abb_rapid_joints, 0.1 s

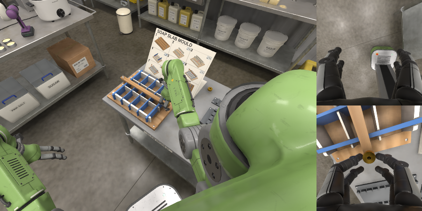R joints 22 -23 85 39 135 127 -162, 458 -352 91, 0 0 -100, 9 -100 0, 29, tips 18 -22 147, 18 23 147, -18 22 147, -18 -22 147. L joints 10 -17 70 61 117 152 -163, 477 268 128, 0 0 -100, 0 -100 0, 126, tips 18 74 147, 18 -74 147, -18 -74 147, -18 74 147. Torso joints 742. Base. Head -33 55. Camera 93 -40 769, 48 -31 -82, -55 -84 0
T_ROB_R: MoveAbsJ [22.3,-22.7,85.0,39.2,135.0,126.9,-162.2], vmax, fine, tool0;
T_ROB_R: g_MoveTo 28.7;
T_ROB_R: Set_thumb [18.2,-21.7,147.1];
T_ROB_R: Set_index [18.4,23.0,146.7];
T_ROB_R: Set_middle [-18.4,22.5,146.6];
T_ROB_R: Set_ring [-18.4,-22.0,146.8];
T_ROB_L: MoveAbsJ [10.1,-16.6,70.3,60.5,116.8,151.6,-163.3], vmax, fine, tool0;
T_ROB_L: g_MoveTo 126.1;
T_ROB_L: Set_thumb [18.4,74.0,146.6];
T_ROB_L: Set_index [18.4,-74.1,146.5];
T_ROB_L: Set_middle [-18.4,-74.1,146.5];
T_ROB_L: Set_ring [-18.4,74.1,146.5];
Set_torso [741.7];
Set_base [0.0,0.0,0.0];
Set_head [-33.2,55.2];

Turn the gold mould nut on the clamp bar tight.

T_ROB_R: MoveAbsJ [21.7,-22.4,83.0,41.8,134.0,128.5,-148.7], vmax, fine, tool0;
T_ROB_R: g_MoveTo 12.3;
T_ROB_R: Set_thumb [18.2,-17.0,145.6];
T_ROB_R: Set_index [18.4,15.6,145.2];
T_ROB_R: Set_middle [-18.4,15.4,145.1];
T_ROB_R: Set_ring [-18.4,-15.0,145.3];
